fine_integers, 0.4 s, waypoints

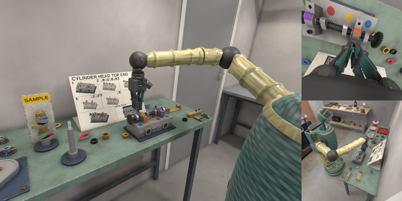R 723 -22 132, 1 1 -100, 3 100 1, 8. Base. Camera 90 432 456, 71 -61 -35, -64 -77 5
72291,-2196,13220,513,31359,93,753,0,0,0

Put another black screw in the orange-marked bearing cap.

72291,-2196,12420,500,31330,151,26,5,1,-2
